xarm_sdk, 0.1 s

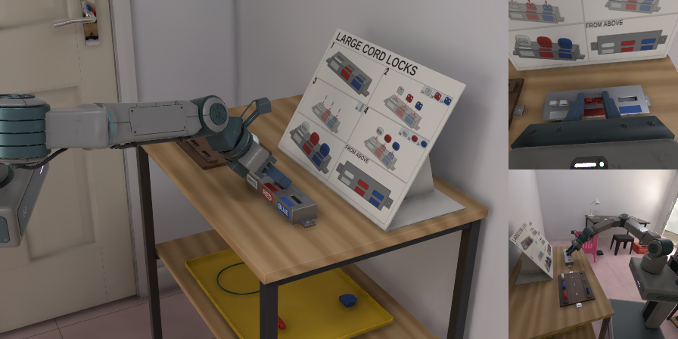R 675 -64 900, 65 26 -71, 38 -93 0, 33. Camera 521 -1349 1559, 7 89 -44, 100 -8 -1
arm.set_servo_cartesian([675.2, -64.0, 899.8, -180.0, -44.6, 22.1])
arm.set_gripper_position(258)

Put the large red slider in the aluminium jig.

arm.set_servo_cartesian([675.2, -63.9, 899.4, -179.9, -44.5, 22.0])
arm.set_gripper_position(374)
